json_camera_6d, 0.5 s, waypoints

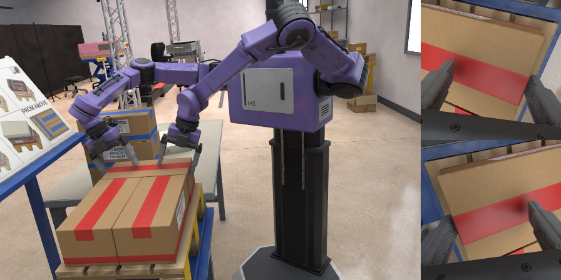R -283 88 1033, 43 86 27, 90 -39 -19, 94. L -104 76 1017, -25 91 33, 97 26 3, 94. Base. Camera 565, -9 -94 -32
{"right": {"position": [-0.283, 0.088, 1.033], "rotation": [0.059, -0.330, 0.942, 0.901, -0.389, -0.193], "gripper": 0.094}, "left": {"position": [-0.104, 0.076, 1.017], "rotation": [0.057, -0.324, 0.944, 0.966, 0.256, 0.029], "gripper": 0.094}, "base": [0.000, 0.000, 0.000]}

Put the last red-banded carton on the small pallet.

{"right": {"position": [-0.289, 0.079, 1.027], "rotation": [0.048, -0.322, 0.945, 0.878, -0.439, -0.194], "gripper": 0.094}, "left": {"position": [-0.095, 0.067, 1.011], "rotation": [0.047, -0.323, 0.945, 0.952, 0.300, 0.055], "gripper": 0.094}, "base": [0.000, 0.000, 0.001]}
